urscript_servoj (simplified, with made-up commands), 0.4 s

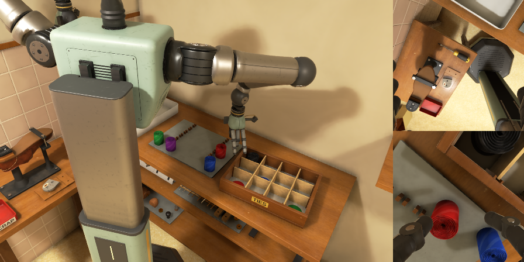R joints 75 66 -108 111 -61 -16 -71, 406 -353 129, 2 1 -100, -92 -38 -2, 56, tips 0 -38 145, 23 103 129, 0 36 147, -23 102 129. L joints -1 129 16 128 -73 38 -130, 373 372 507, 0 0 -100, 0 -100 0, 126, tips 0 76 145, 23 -74 147, 0 -74 147, -23 -74 147. Torso joints 927. Base. Camera -703 -396 951, 80 16 -58, 22 -97 4
right: servoj([1.3175, 1.1559, -1.8779, 1.9351, -1.0720, -0.2872, -1.2422])
right: rq_move(141)
right: set_thumb([0.000, -0.038, 0.145])
right: set_index([0.023, 0.103, 0.129])
right: set_middle([0.000, 0.036, 0.147])
right: set_ring([-0.023, 0.102, 0.129])
left: servoj([-0.0146, 2.2537, 0.2829, 2.2394, -1.2696, 0.6701, -2.2614])
left: rq_move(0)
left: set_thumb([0.000, 0.076, 0.145])
left: set_index([0.023, -0.074, 0.147])
left: set_middle([0.000, -0.074, 0.147])
left: set_ring([-0.023, -0.074, 0.147])
set_torso([0.927])
set_base([0.000, 0.000, 0.0000])

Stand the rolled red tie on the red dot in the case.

right: servoj([1.2736, 1.0070, -1.8708, 1.9098, -1.0719, -0.3381, -1.0187])
right: rq_move(140)
right: set_middle([0.000, 0.037, 0.147])
right: set_ring([-0.023, 0.102, 0.130])
left: servoj([-0.0074, 2.2515, 0.2824, 2.2444, -1.2725, 0.6719, -2.2597])
set_base([0.000, 0.000, -0.0002])
